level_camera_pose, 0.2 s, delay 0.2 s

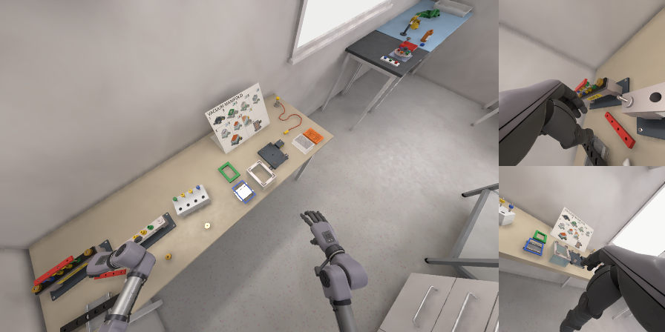R 255 760 101, -9 94 33, -25 -34 91, 96, tips 15 -12 123, 26 105 124, 5 106 125, -16 106 122, -40 102 103. L -598 816 -48, -35 84 -41, 94 31 -16, 29, tips 15 -25 125, 22 -69 126, 5 -69 125, -11 -40 66, -27 -38 59. Base. Head 0 62. Camera 968, 0 88 47, 100 0 0
R564690275491594533475466591096t500500500i500500500m500500500r500500500l500500500 L350704238465584459594531484029t500500500i500500500m500500500r500500500l500500500 B500500500 E500500

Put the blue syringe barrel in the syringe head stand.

Lr500499500 B526493595
